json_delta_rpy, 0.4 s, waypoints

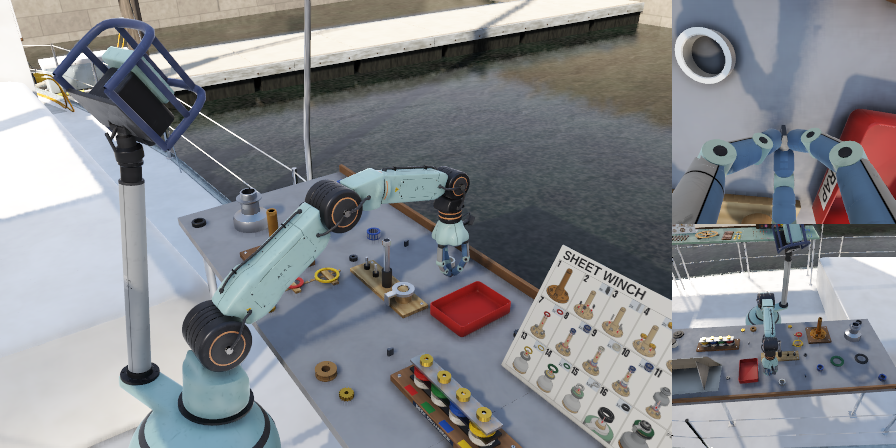R 582 -228 44, -4 -8 -100, -62 -78 9, 4, tips 0 -10 147, 8 6 147, -9 5 146. Base. Camera -633 -838 941, 67 56 -49, 61 -79 -5

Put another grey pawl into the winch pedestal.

{"arm": {"position": {"x": -10.8, "y": 107.7, "z": 6.6}, "rotation": {"roll": 1.7, "pitch": 3.8, "yaw": 21.9}, "grip": 0.00, "thumb": {"thumb_x": 0.0, "thumb_y": 7.0, "thumb_z": -4.0}, "index": {"index_x": -8.0, "index_y": -8.0, "index_z": -5.0}, "middle": {"middle_x": 6.1, "middle_y": -4.0, "middle_z": -4.1}}, "base": {"forward": 0.1, "left": 0.0, "turn_left": 0.0}}
